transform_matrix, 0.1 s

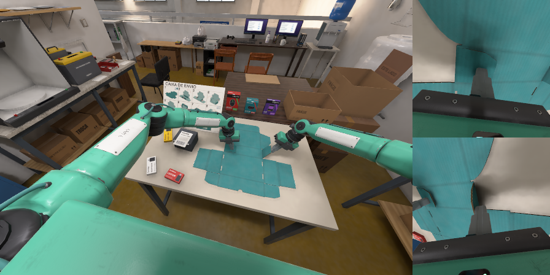R 692 -231 60, -1 41 -91, 0 -91 -41, 0. L 691 -7 21, -1 -27 -96, 1 -96 27, 0. Base. Camera 132 18 679, 67 16 -73, 24 -97 0
right matrix: 1.000 0.000 -0.008 0.692 0.003 -0.910 0.415 -0.231 -0.007 -0.415 -0.910 0.060; gripper: 0.000
left matrix: 1.000 0.007 -0.006 0.691 0.005 -0.962 -0.272 -0.007 -0.008 0.272 -0.962 0.021; gripper: 0.000
base: 0.000 0.000 0.000

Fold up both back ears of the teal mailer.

right matrix: 1.000 -0.002 -0.011 0.693 0.002 -0.930 0.368 -0.207 -0.011 -0.368 -0.930 0.063
left matrix: 1.000 0.007 -0.006 0.692 0.005 -0.962 -0.273 -0.007 -0.008 0.273 -0.962 0.013
